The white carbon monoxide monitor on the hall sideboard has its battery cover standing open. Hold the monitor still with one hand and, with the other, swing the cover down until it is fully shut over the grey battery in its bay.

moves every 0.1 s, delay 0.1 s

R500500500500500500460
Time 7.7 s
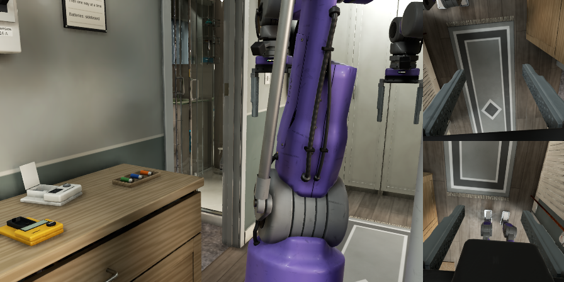C511 R629535500500600500587500450080e619496401 L537528471500600500413500550080e541466367

R495501500501499500460 L496501500
R488502501503497501460 L488502500
R474504503506494502460 L475504501500498500500
R459507505510490502460 L460506502
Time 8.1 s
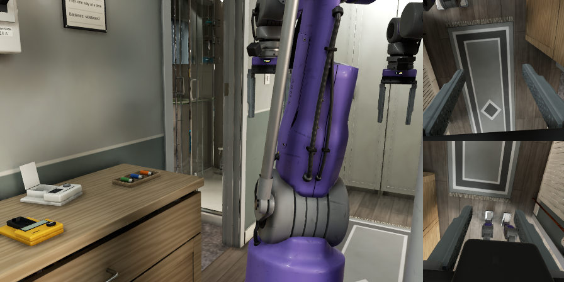C511 R624536501498600505589504454044e618491396 L531529471500600500413500549080e542466367

R449509506512488503460 L452507502500498500500
R447509506513487504470 L450508501500497500500
R448508506513487504500 L450509502500497501500
R448508506512487503500 L450509502500497501500
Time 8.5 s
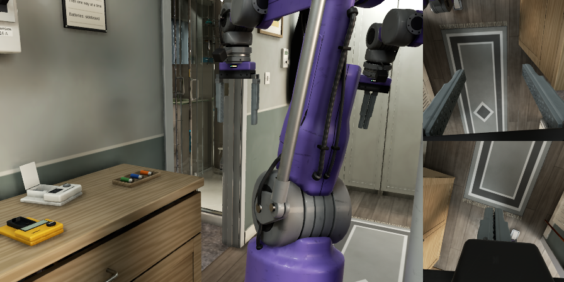C511 R601540503491597523595515474000e613481385 L510533471501600500411500546080e546466374

R447509506512487503500 L450509502500497501500
R447509506513487504500 L450510502500497501500
R447508505513487504500 L450510502
R447508505512487504500 L451510502500498501500
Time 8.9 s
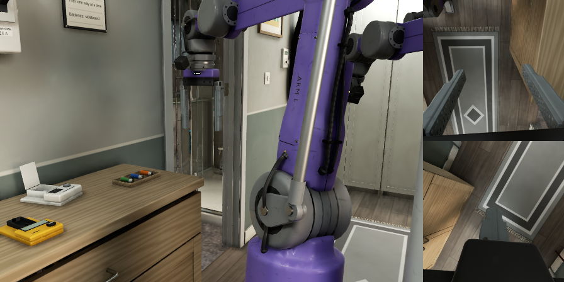C511 R577544505480590538597523497000e609477380 L488537472500600500409500542080e543466384

R447509505512487504500 L451510502500497501500
R447509505513488504500 L451511502500497500500
R447508503513488504500 L451511502500497500500
R447508503513487503500 L451511502500497501500
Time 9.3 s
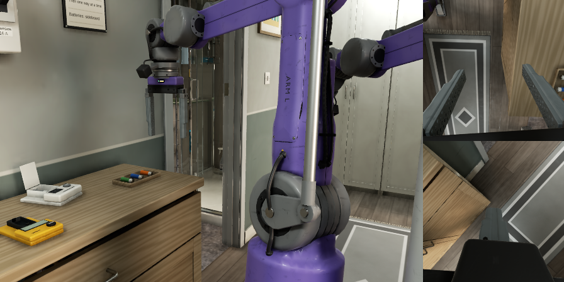C511 R557548507468582548595526517000e606477379 L469541472501600500408501539080e537466392

R447508503512487503500 L451512503499497501500
R447509503512487504500 L451513503
R447509503512487504500 L451514503500498501500
R447509502513487504500 L452515502500497501500
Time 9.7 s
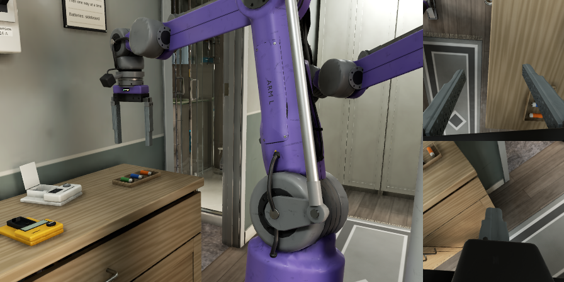C511 R530552508452569555587525543000e600480382 L444548473500600500406500535080e522470405

R447509502513487504500 L452515502500497500500
R447509501512487503500 L452516503500497500500
R447509501512487503500 L453518503500497501500
R447509500513487504500 L454519503500497501500
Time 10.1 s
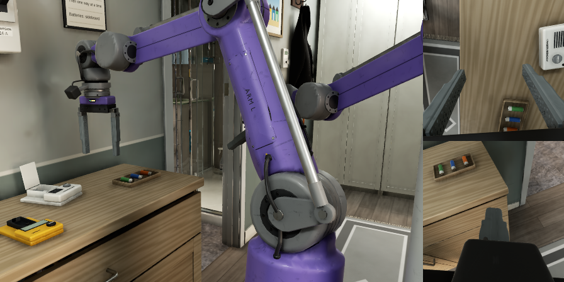C511 R507556508438555556575519564000e592486388 L423555474500600500405501530080e506477413

R448510500513487504500 L455521503
R447510499513487503500 L456523503501498500500
R450510498512488503500 L459525503501497500500
R454510497511489503500 L464526504500497501500
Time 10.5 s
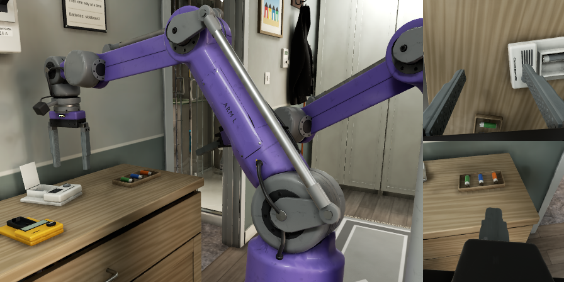C511 R484560507425541552560509579000e583496395 L404565475501600500404501527080e490489419

R462509498509490503500 L471524503
R469507498507492502500 L480521503500499500500
R478505498506494502500 L487516502500499500500
R486503498504496501500 L493511501500499501500
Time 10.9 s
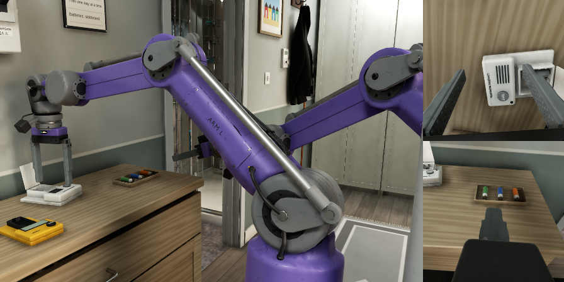C511 R470564506418532547550501587000e576505399 L394574476501600500403501524080e481498422

R494501499 L497506500
R498500499
hold
hold
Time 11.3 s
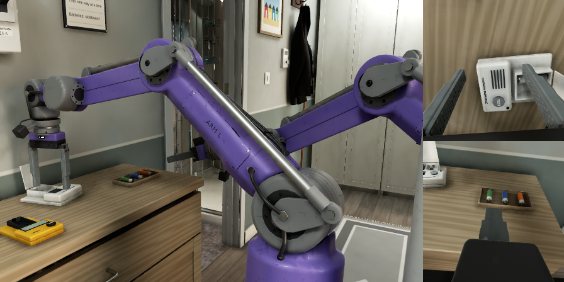C511 R468564506417531546549500587000e575506400 L393576476500600500403500524080e481499422

L500501501
L501507502
L501514503
L501518503
L500517501
